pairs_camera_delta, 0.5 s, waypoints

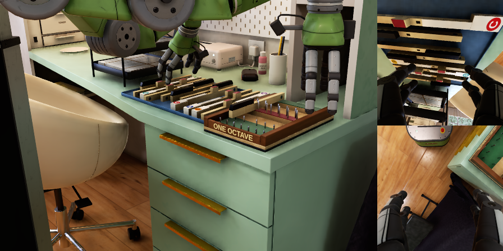R 238 -58 796, 3 94 35, 19 -35 92, 126, tips 18 -74 147, 18 74 147, -18 74 147, -18 -74 147. L -32 -169 1361, -20 70 69, -73 36 -58, 96, tips 18 56 146, 18 -56 147, -18 -56 146, -18 56 146. Base. Camera 407, -3 -94 -35

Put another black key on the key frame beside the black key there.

R: position x=+0 y=+0 z=+0 rotation rx=+0.0 ry=+0.0 rz=+0.0 | L: position x=+0 y=+5 z=+3 rotation rx=+0.3 ry=+0.1 rz=+0.0 grip=-1 thumb thumb_x=+0 thumb_y=+0 thumb_z=+0 index index_x=+0 index_y=+0 index_z=+0 middle middle_x=+0 middle_y=+0 middle_z=+0 ring ring_x=+0 ring_y=+0 ring_z=+0 | base forward=+0 left=+0 turn_left=+0.0
